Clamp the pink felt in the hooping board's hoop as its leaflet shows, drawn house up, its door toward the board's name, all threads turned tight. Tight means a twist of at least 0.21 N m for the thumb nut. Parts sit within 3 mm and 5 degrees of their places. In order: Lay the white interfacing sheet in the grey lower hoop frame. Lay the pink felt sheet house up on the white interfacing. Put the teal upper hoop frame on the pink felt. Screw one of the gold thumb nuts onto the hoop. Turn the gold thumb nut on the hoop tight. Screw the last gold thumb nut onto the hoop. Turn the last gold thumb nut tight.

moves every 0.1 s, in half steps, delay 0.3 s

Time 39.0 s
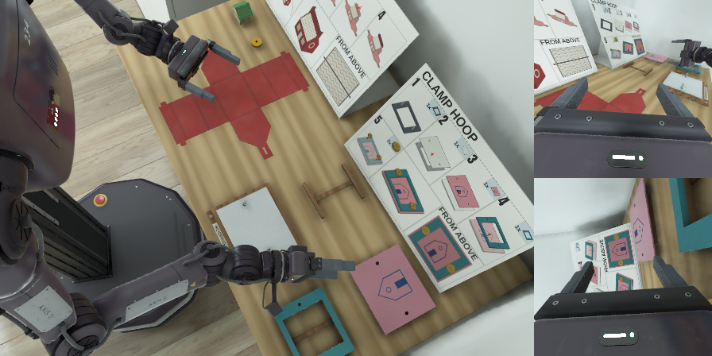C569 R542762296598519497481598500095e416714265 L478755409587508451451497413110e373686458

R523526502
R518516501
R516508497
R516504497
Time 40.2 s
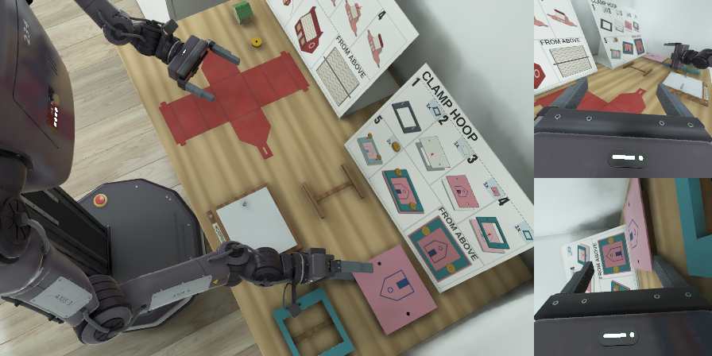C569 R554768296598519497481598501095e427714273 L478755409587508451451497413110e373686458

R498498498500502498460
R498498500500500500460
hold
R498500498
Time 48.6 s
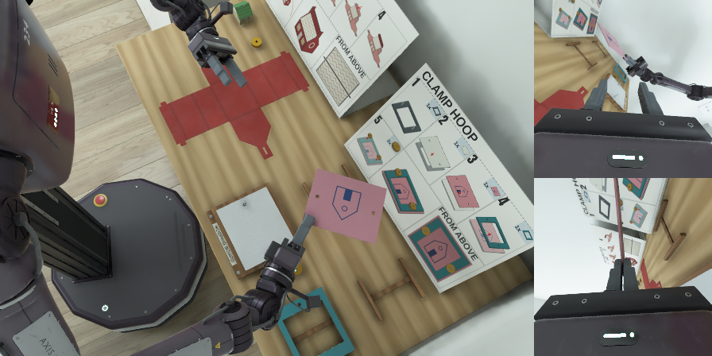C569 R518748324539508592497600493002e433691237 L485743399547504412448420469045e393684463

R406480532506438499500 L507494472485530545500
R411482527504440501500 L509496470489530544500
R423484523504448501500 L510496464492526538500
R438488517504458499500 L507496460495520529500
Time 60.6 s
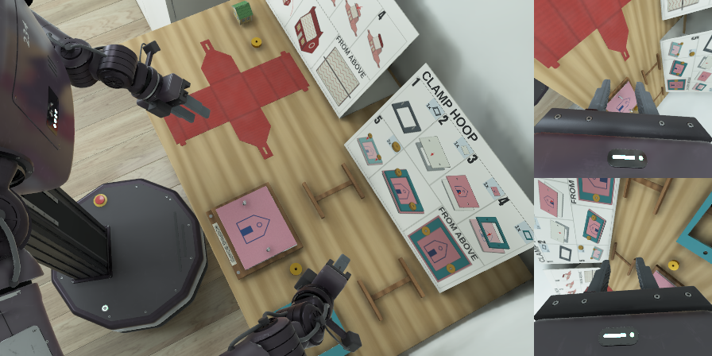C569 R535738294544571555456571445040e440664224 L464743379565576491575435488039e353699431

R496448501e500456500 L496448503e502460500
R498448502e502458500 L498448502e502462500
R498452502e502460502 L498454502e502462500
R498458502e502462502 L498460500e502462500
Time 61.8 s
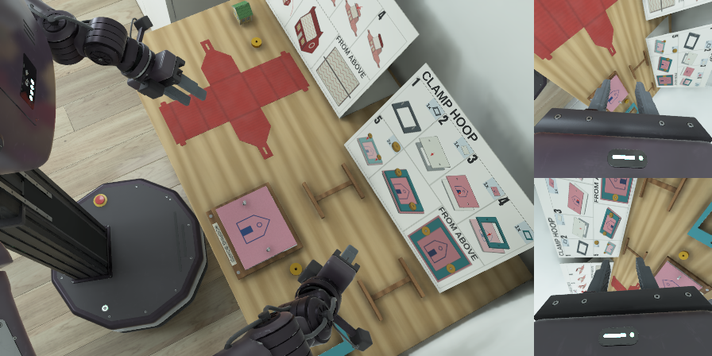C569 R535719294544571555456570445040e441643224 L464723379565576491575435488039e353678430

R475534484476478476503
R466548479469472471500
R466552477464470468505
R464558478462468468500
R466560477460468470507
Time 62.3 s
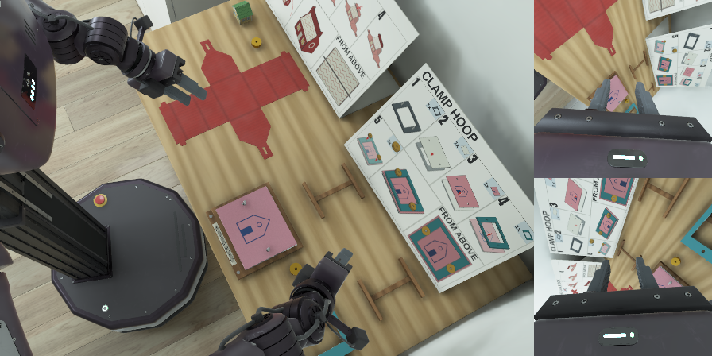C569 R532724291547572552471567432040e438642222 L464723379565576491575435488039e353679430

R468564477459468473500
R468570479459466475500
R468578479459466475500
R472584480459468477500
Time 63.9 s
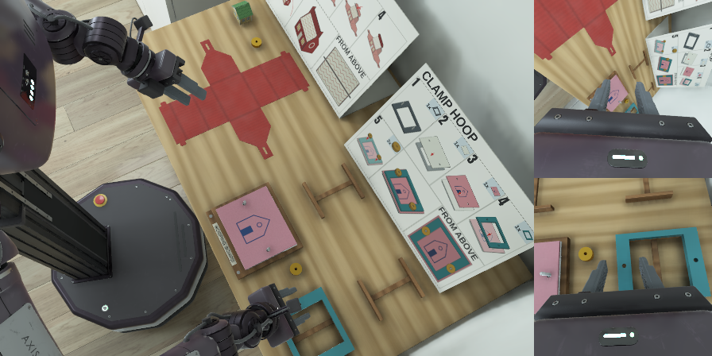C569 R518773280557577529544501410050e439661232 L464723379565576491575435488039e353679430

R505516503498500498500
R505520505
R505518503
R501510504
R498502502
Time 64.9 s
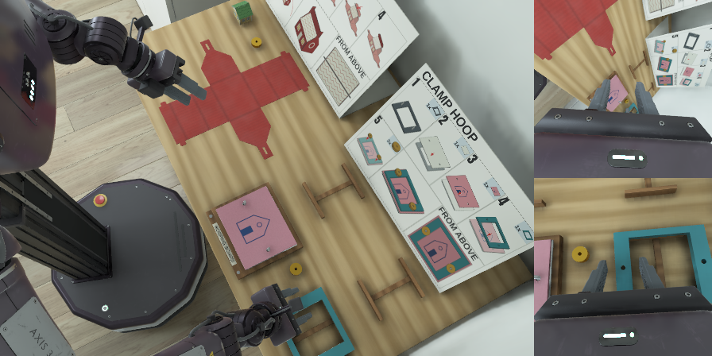C569 R520778281558577528544499410050e440665235 L464723379565576491575435488039e353679430

R498498502500500500460
R498498500500500500471
hold
hold
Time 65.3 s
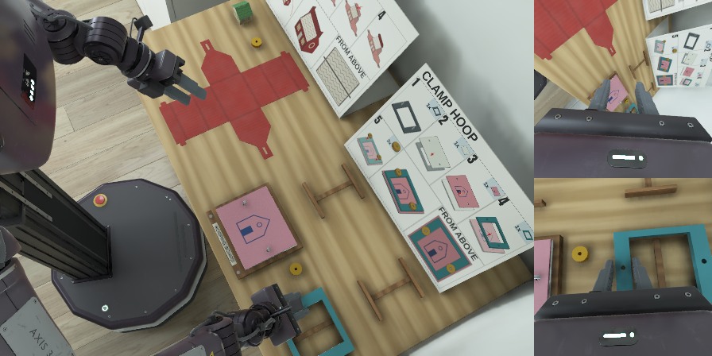C569 R520778281558577528544500410024e440665235 L464723379565576491575435488039e353679430

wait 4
R488470524
R474444549
R460442576
R450454598e501494496
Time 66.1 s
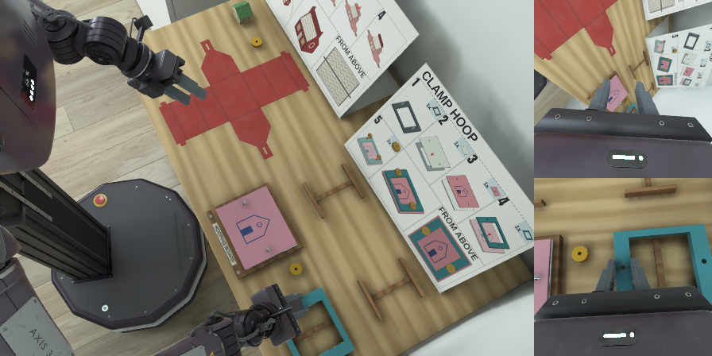C569 R519776283557577528544500410024e440664234 L464723379565576491575435488039e353679430

R444464611
R442472613
R440482614
R440492614
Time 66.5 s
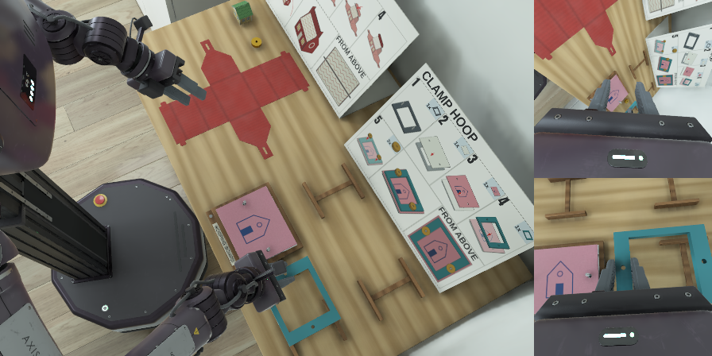C569 R509765302558577528544500410024e439662232 L464723379565576491575435488039e353679430

R442504611
R445512605
R457528580
R470536552
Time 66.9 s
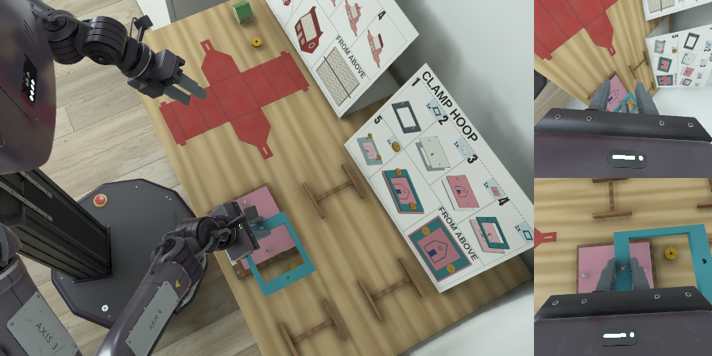C569 R496764327558577528544500410024e440672241 L464723379565576491575435488039e353679430

R486524525
hold
hold
R498498498
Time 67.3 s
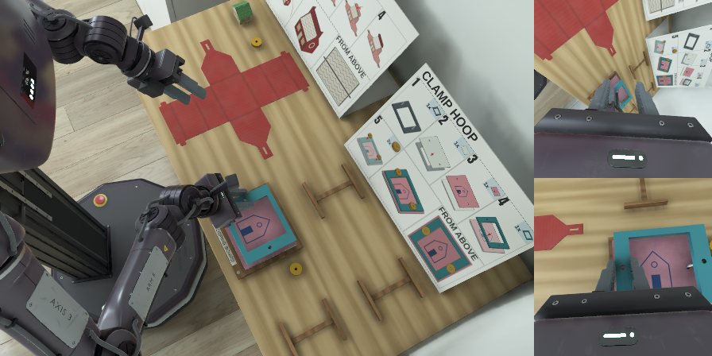C569 R489770340558577528544500410024e440680251 L464723379565576490575435488039e353679430

hold
R498502498
R497506496
R498508498
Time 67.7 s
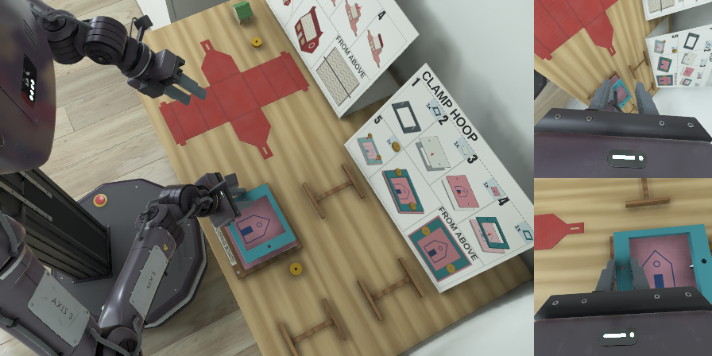C569 R489770340558577528544500410024e440680251 L464723379565576491575435488039e353679430

R498508500
R498510500
R498510498
R498510498
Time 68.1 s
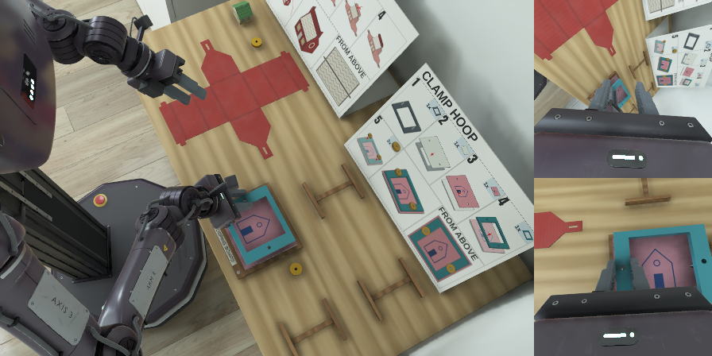C569 R489772340558577528544500410024e440680252 L464723379565576491575435488039e353679430

R498508500
R498508500
R500510500
R498506500
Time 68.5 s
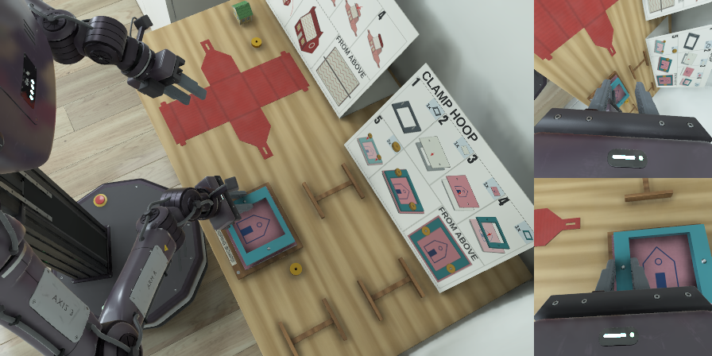C569 R489774340558577528544500410024e440681253 L464723379565576491575435488039e353679430

hold
hold
R500500498
hold
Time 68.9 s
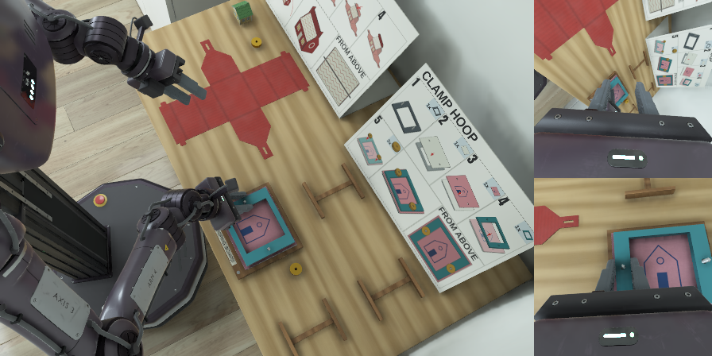C569 R489776340558577528544500410024e440682254 L464723379565576491575435488039e353679430

R500498500500500500518
hold
hold
hold
hold
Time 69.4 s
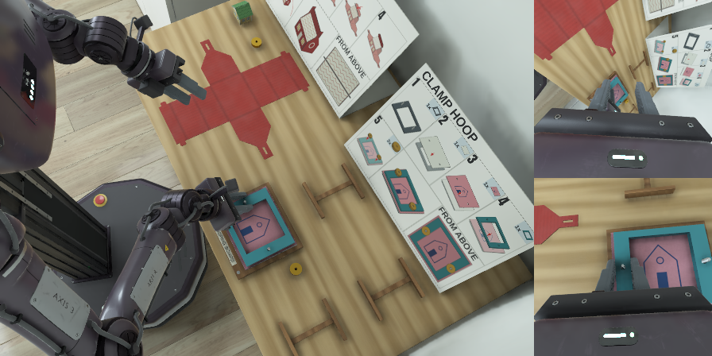C569 R489776340557577528544500410024e440682254 L464723379565576491575435488039e353679430

hold
R496496499
R493486497
R491478497
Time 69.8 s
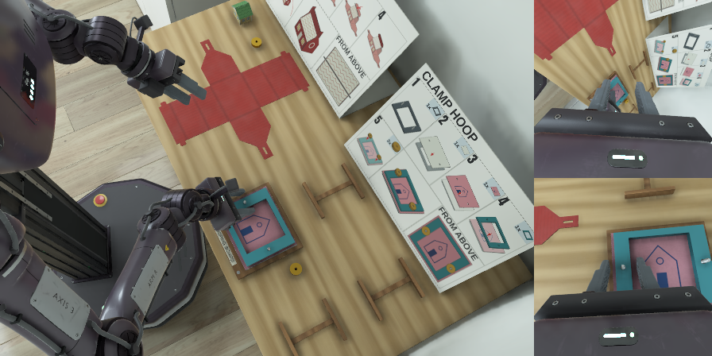C569 R489776340557577528544500410042e440682254 L464723379565576491575435488039e353679430

R491476497
R489474496
R485472493
R485474493
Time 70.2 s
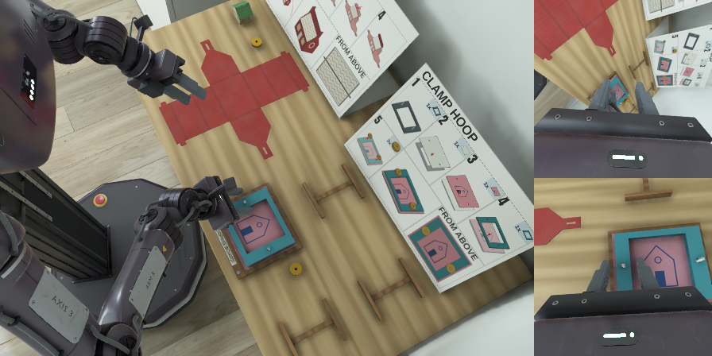C569 R488772339557577528544500410042e440680251 L464723379565576491575435488039e353679430

R489486496
hold
hold
R512478486490490504500
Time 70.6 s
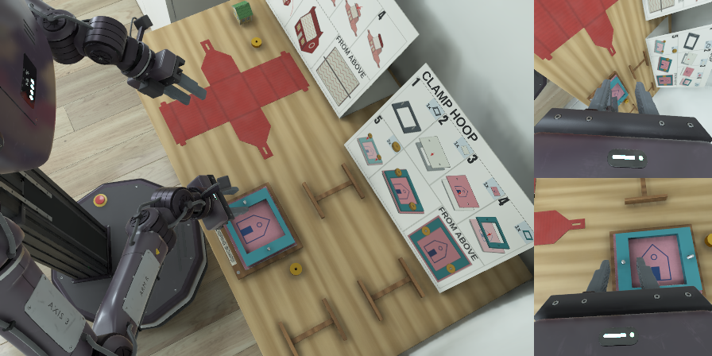C569 R486767338557577528544500410042e439678248 L464723379565576491575435488039e353679430

R527458467479478508503
R541460452470470513500
R547474445464462516504
R551484441465458518500
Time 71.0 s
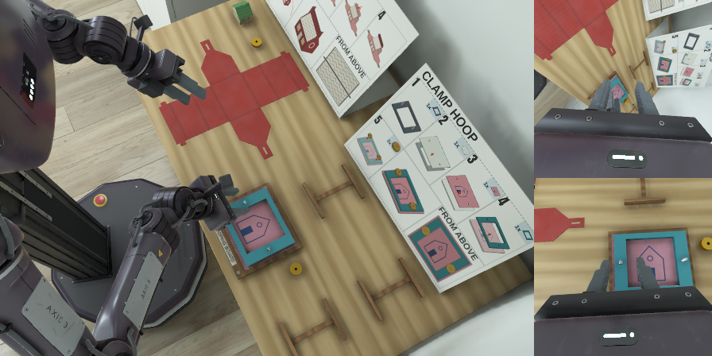C569 R488763334553580526551494414042e441674244 L464723379565576490575435488039e353679430

R550494439467458520500
R548500437470456523500
R546506439472456525500
R548514439474454525500
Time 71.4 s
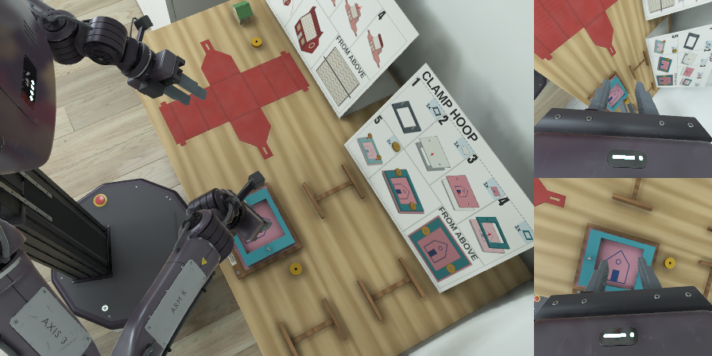C569 R500759322536592517576483437046e448666242 L464723379565576491575435488039e353679430

R547522441476454524503
R545538444480456524500
R540552450486460523500
R527554467491472516500
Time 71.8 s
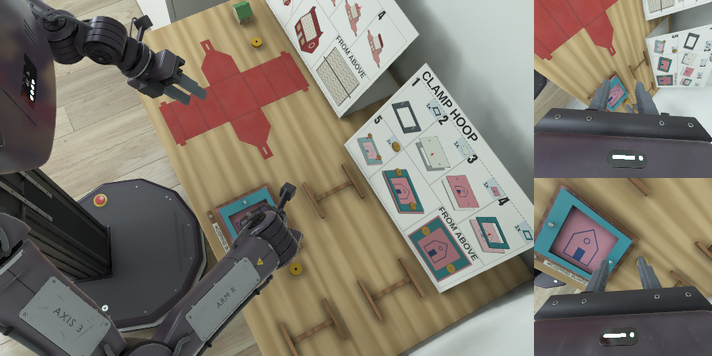C569 R510763308514599507595489470046e459663249 L464723379565576491575435488039e353679430

R513548482493486507500
R503528491496496503500
hold
hold
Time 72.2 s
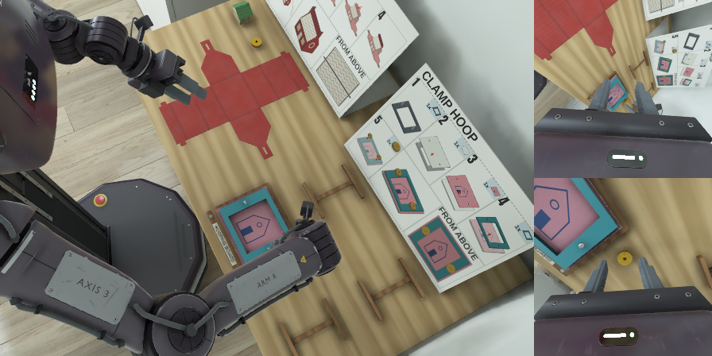C569 R517775301500600500600500492049e466665263 L464723379565576491575435488039e353679430

hold
R498512500
R500524500
R498528500
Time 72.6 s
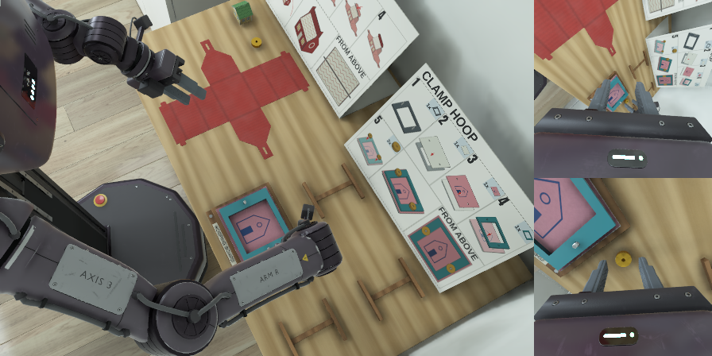C569 R517776300500600500600500493049e466665265 L464723379565576491575435488039e353679430

R498524498500498498500
R498514500
hold
hold
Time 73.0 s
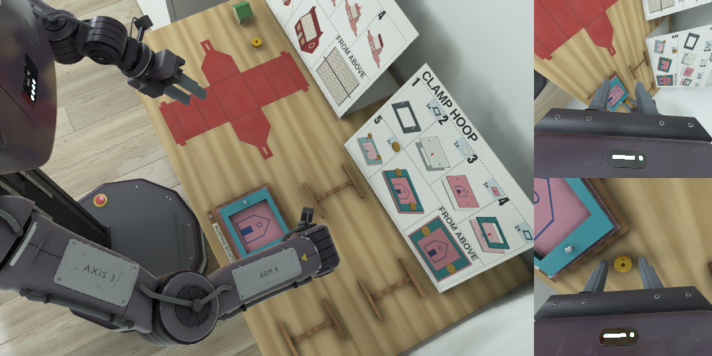C569 R517782300500600500600500493049e466667269 L464723379565576491575435488039e353679430

R498498500500500500460
R498498500500500500460
R498498500500500500460
R498498500500502500460
R498498500500500500469
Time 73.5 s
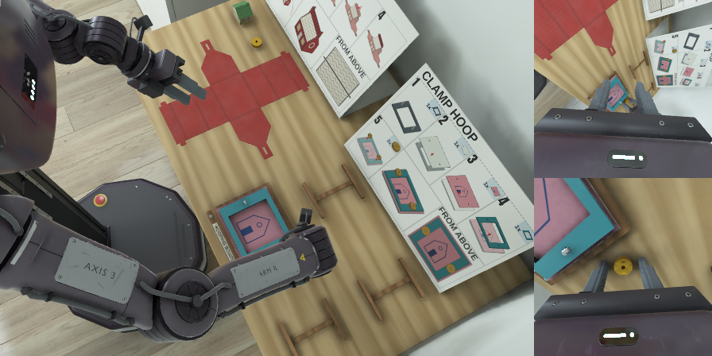C569 R517782300500600500600500493045e466668269 L464723379565576491575435488039e353679430

hold
hold
hold
hold
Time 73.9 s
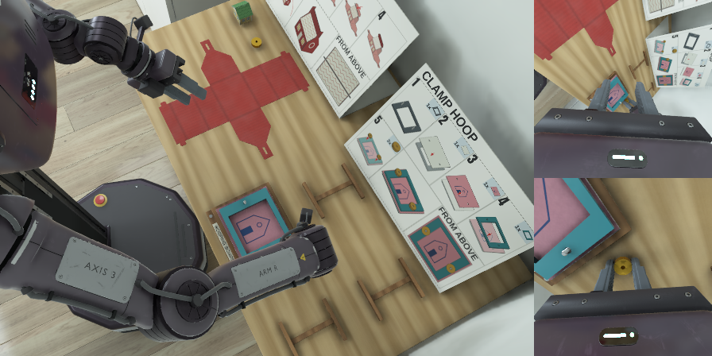C569 R517782300500600500600500493027e466668269 L464723379565576491575435488039e353679430

hold
R485472509500492500500
R471448519500480500500
R451440531500466500500
R434450542500456502500
R440476541500458502500
R457500532500468500500
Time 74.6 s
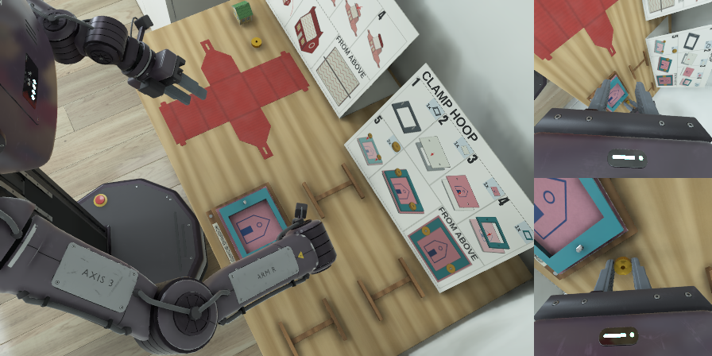C569 R513775303500600500600500504027e466664261 L464723379565576491575435488039e353679430

R477506518500482500500
hold
hold
R496498501
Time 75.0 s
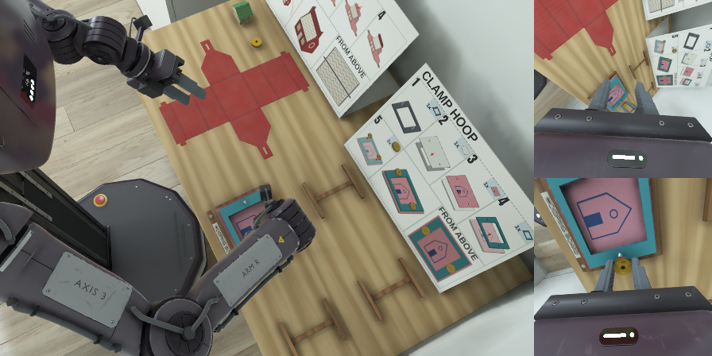C569 R502771311500600500595500532027e465663259 L464723379565576491575435488039e353679430

R496498501500502500500
R498502500500506500500
R500508500500512500500
R498510500500520500500
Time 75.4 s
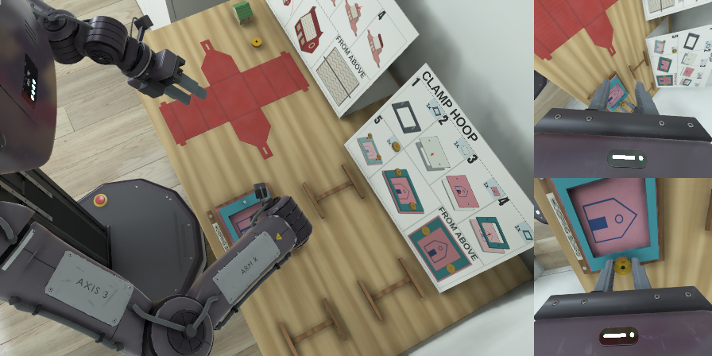C569 R502771311500600500595500532027e465663259 L464723379565576491575435488039e353679430

R498508498500530500500
R498508498500534500500
R498508498500530498500
R498504500500516498500
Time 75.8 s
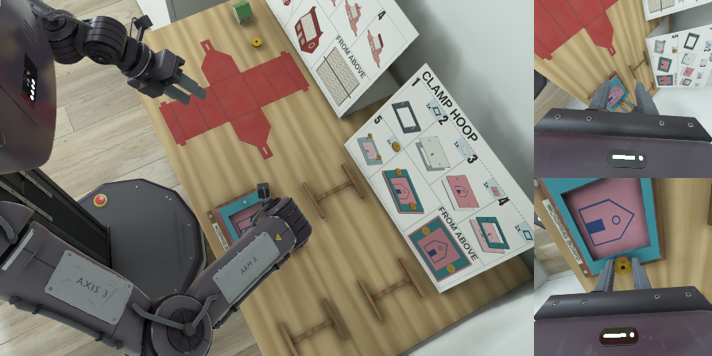C569 R502773311500600500597500523027e465664260 L464723379565576491575435488039e353679430

R498500500500504500500
hold
hold
R498500500500548500500
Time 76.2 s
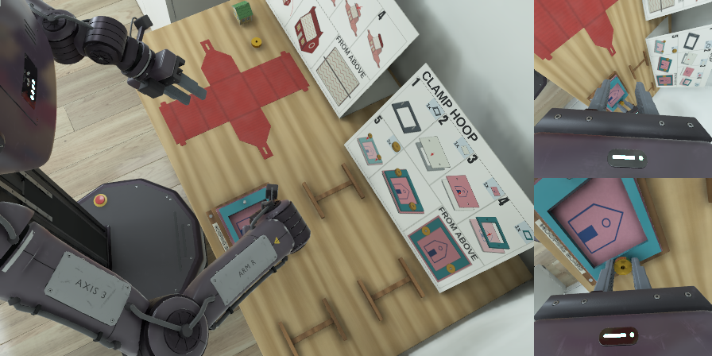C569 R502775311500600500600500503027e463666260 L464723379565576491575435488039e353679430

R498500500500594500500
R498500500500610500500
R498500500500610500500
R498500500500610500500
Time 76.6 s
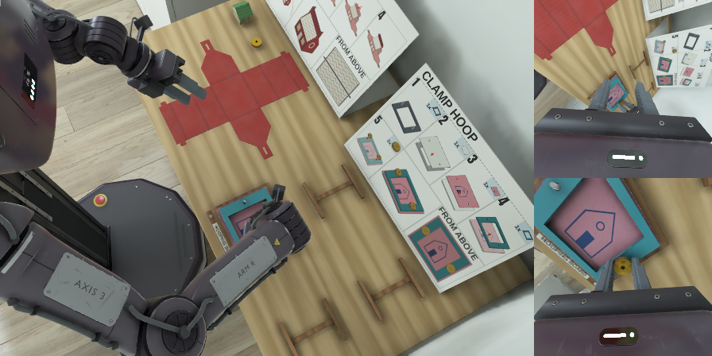C569 R502775311500600500595500468027e461668260 L464723379565576491575435488039e353679430

R498500500500610500500
R498500500500610500500
R498500500500610500500e471530509
R498500500500610500500
